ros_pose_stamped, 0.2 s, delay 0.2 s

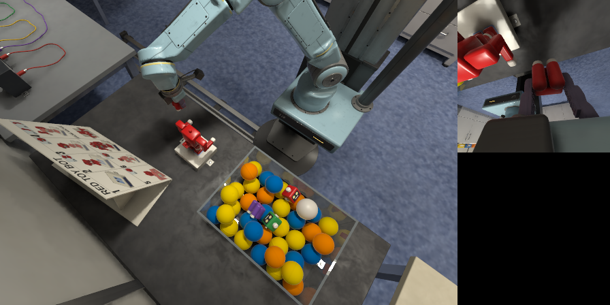R 498 -298 161, -17 2 -99, -13 -99 0, 39. Base. Camera 747 112 763, -32 -26 -91, -64 77 1
pose: {position: {x: 0.4984, y: -0.2979, z: 0.1612}, orientation: {x: -0.994, y: 0.065, z: 0.084, w: 0.006}}
gripper: {position: 0.0391}
base: {forward: 0.0000, left: 0.0000, turn_left: 0.000}

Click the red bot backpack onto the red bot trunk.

pose: {position: {x: 0.5543, y: -0.2300, z: 0.2164}, orientation: {x: -0.996, y: 0.014, z: 0.091, w: 0.001}}
gripper: {position: 0.0004}
base: {forward: 0.0000, left: -0.0001, turn_left: 0.000}
